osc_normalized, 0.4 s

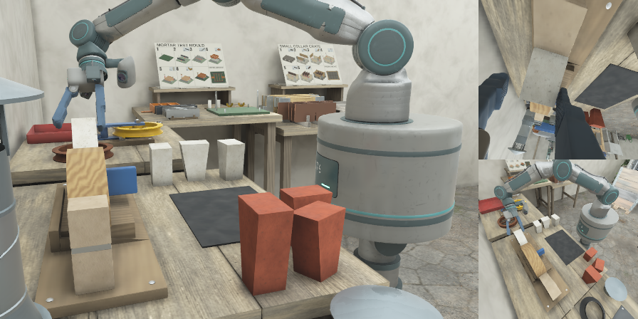R 710 -66 189, -10 59 -80, -99 -16 0, 78. Base. Camera 558 984 346, -17 -96 -23, -98 18 0

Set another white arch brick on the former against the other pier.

[-0.013, -0.165, 0.382, -0.105, -0.003, 0.006, -0.74, 0.000, 0.000, 0.000]
